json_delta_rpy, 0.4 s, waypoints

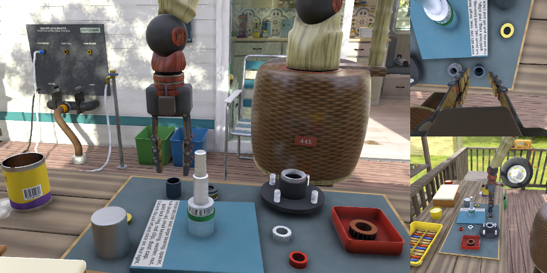R 503 -290 91, 0 0 -100, 21 -98 -1, 48. Camera 1137 -26 400, -90 -27 -34, -28 96 -1

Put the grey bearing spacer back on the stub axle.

{"arm": {"position": {"x": 1.3, "y": -0.8, "z": -43.4}}}
